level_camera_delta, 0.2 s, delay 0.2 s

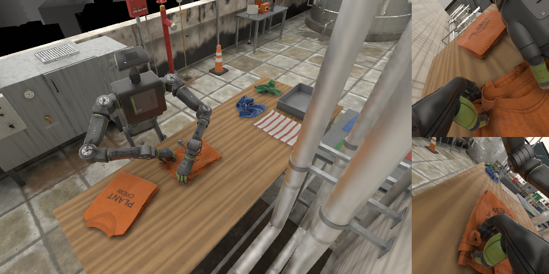R -283 1094 956, 8 99 7, 77 -10 63, 37, tips 15 22 124, 21 73 125, 4 74 125, -13 73 122, -28 74 109. L -166 1093 827, 7 100 7, 66 -10 75, 38, tips 15 -20 124, 21 -73 125, 4 -73 125, -13 -72 122, -28 -73 110. Base. Camera 1113, -3 68 73, 100 4 0

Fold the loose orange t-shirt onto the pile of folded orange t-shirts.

R499504500500500501472t502522495i500489498m500493499r500496500l500497500 L501502501500500500465t502474494i500514497m500507499r500505500l500505500
